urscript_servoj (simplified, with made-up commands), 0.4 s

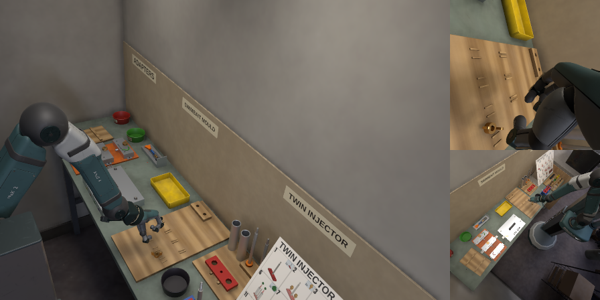R joints 89 28 134 -24 -34, 62 -469 88, -33 -17 -93, 46 -89 0, 15, tips 18 26 106, 17 68 108, 6 44 74. Torso joints 628. Base. Camera -711 -75 1069, 63 -53 -57, -58 -81 12
servoj([1.5507, 0.4948, 2.3306, -0.4181, -0.5868])
rq_move(216)
set_thumb([0.018, 0.026, 0.106])
set_index([0.017, 0.068, 0.108])
set_middle([0.006, 0.044, 0.074])
set_torso([0.628])
set_base([0.000, 0.000, 0.0000])

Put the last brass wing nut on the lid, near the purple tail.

servoj([1.5612, 0.5073, 2.3294, -0.4295, -0.5888])
rq_move(217)
set_thumb([0.017, 0.026, 0.106])
set_index([0.018, 0.067, 0.108])
set_base([0.001, 0.000, 0.0000])
